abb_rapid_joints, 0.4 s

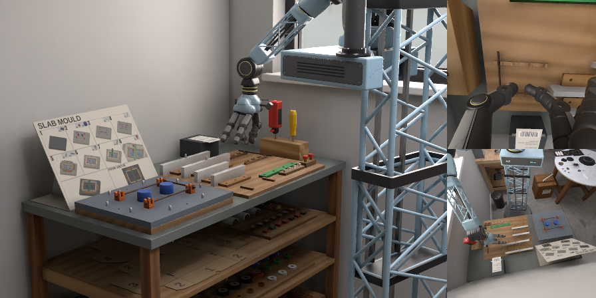R joints 41 78 40 82 -62 45 -80, 776 -197 957, 0 2 -100, -22 98 2, 12, tips 0 -19 176, 30 125 157, 0 16 178, -30 125 157. Torso joints 831. Base. Camera -1215 1608 1543, 75 -63 -23, -64 -76 -1
MoveAbsJ [41.3,77.6,40.5,82.0,-62.0,44.7,-79.8], vmax, fine, tool0;
g_MoveTo 11.9;
Set_thumb [0.0,-18.9,176.0];
Set_index [30.3,124.6,157.1];
Set_middle [0.0,16.4,177.9];
Set_ring [-30.3,124.5,157.2];
Set_torso [831.1];
Set_base [0.0,0.0,0.0];

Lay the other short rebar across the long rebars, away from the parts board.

MoveAbsJ [41.9,80.8,40.4,73.8,-60.8,46.7,-86.7], vmax, fine, tool0;
Set_thumb [0.0,-19.3,176.1];
Set_index [30.3,124.2,157.3];
Set_middle [0.0,16.8,178.0];
Set_ring [-30.3,124.8,157.1];
